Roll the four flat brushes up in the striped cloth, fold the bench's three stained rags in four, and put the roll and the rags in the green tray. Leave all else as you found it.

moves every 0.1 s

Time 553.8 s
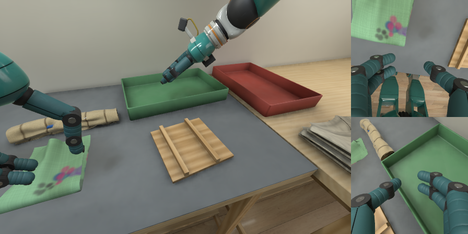C538 R494542353427568507520513597026t500478645i512521646m488521646e569451304 L455541282514599505584485552050t500535646i512467647m488467647e385455246 E485538

L480500514498483501500
L479500515498482501500
L479500515498482501500
L480500514498483502500
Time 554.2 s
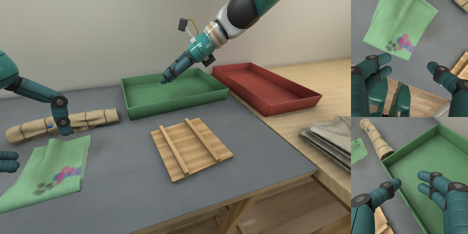C538 R494542353427568507520513597026t500478645i512521646m488521646e569451304 L446541288511599505568488573057t500538645i512463647m488463646e384455243 E485538

L480500514498483502500e500496499
L479500515498483501500
L479500516498483501500
L479501515498483501500
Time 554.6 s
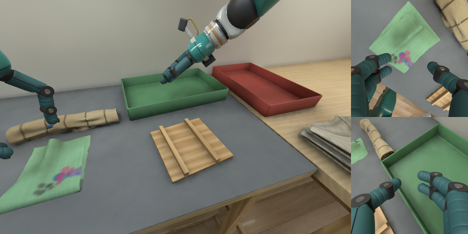C538 R494542353427568507520513597026t500478645i512521646m488521646e569451304 L437541295508600504547492588058t500538645i512463647m488463646e383455243 E485538

L480500515499483501500
L480500514498483501500
L479500514498483501500
L479500515498483501500
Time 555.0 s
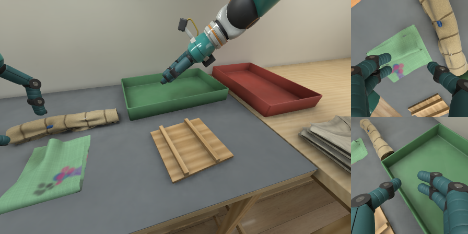C538 R494542353427568507520513597026t500478645i512521646m488521646e569451304 L428541301505600503522496597058t500538645i512463647m488463646e383456243 E485538

L479500515498483502500
L480500515498483502500
L480500515498483501500
L480500515498483501500
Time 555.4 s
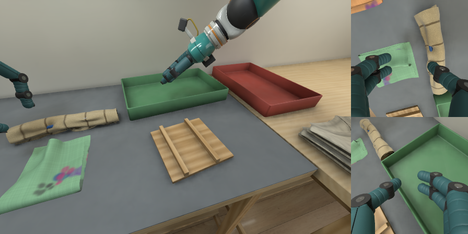C538 R494542353427568507520513597026t500478645i512521646m488521646e569451304 L419541308503600501496499600058t500538645i512463647m488463646e385457245 E485538

L479500514498483501500
L479500514498483501500
L481500514499484501500
L489500509499490501500
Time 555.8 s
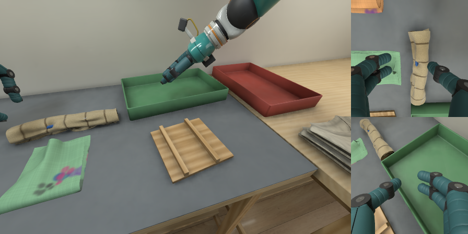C538 R494542353427568507520513597026t500478645i512521646m488521646e569451304 L410541314501600499471502596058t500538645i512463647m488463646e387458248 E485538

hold
L499500500
hold
R500499500
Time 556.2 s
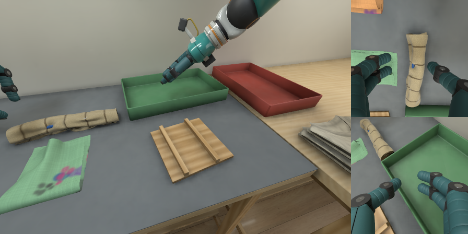C538 R494542353427568507520513597026t500478645i512521646m488521646e569451304 L409541315501600498468502595058t500538645i512463647m488463646e387459248 E485538

R500498500 L500499500501500501500
R500497500e504497504 L500498500e495496501
Re507497507 L500498500e492499502
R500501499500500500500e508498509 L501500500e489505503
